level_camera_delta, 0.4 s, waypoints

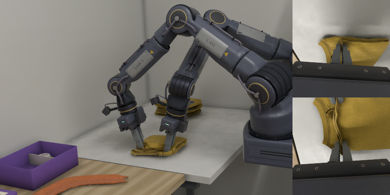R 46 557 1569, -23 97 12, 47 0 88, 6. L -48 554 1618, 28 96 -3, 47 -11 88, 3. Base. Camera 1362, -1 23 97, 100 5 0

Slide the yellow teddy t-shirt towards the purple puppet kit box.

R502500503500500500501 L502500503500500500497
